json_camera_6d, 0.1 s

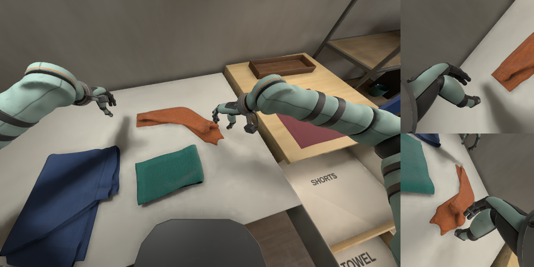R 82 -36 489, -1 54 84, -81 -50 31, 36, tips 13 15 104, 17 63 105, 3 63 105. L -327 -91 491, 0 53 85, 19 83 -53, 40, tips 13 -13 105, 18 -66 106, 3 -66 105. Base. Head 0 42. Camera 1233, 0 -54 -84
{"right": {"position": [0.082, -0.036, 0.489], "rotation": [-0.591, 0.678, -0.436, -0.806, -0.503, 0.311], "gripper": 0.036, "thumb": [0.013, 0.015, 0.104], "index": [0.017, 0.063, 0.105], "middle": [0.003, 0.063, 0.105]}, "left": {"position": [-0.327, -0.091, 0.491], "rotation": [0.982, -0.162, 0.100, 0.190, 0.829, -0.525], "gripper": 0.040, "thumb": [0.013, -0.013, 0.105], "index": [0.018, -0.066, 0.106], "middle": [0.003, -0.066, 0.105]}, "base": [0.000, 0.000, 0.000], "head": [-0.001, 0.732]}

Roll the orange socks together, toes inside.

{"right": {"position": [0.073, -0.027, 0.491], "rotation": [-0.605, 0.670, -0.430, -0.796, -0.521, 0.309], "gripper": 0.029, "thumb": [0.013, 0.018, 0.104], "index": [0.018, 0.060, 0.105], "middle": [0.003, 0.060, 0.105]}, "left": {"position": [-0.327, -0.091, 0.491], "rotation": [0.982, -0.163, 0.100, 0.191, 0.829, -0.525], "gripper": 0.040, "thumb": [0.013, -0.013, 0.105], "index": [0.018, -0.066, 0.106], "middle": [0.003, -0.066, 0.105]}, "base": [0.000, 0.000, 0.000], "head": [-0.001, 0.732]}
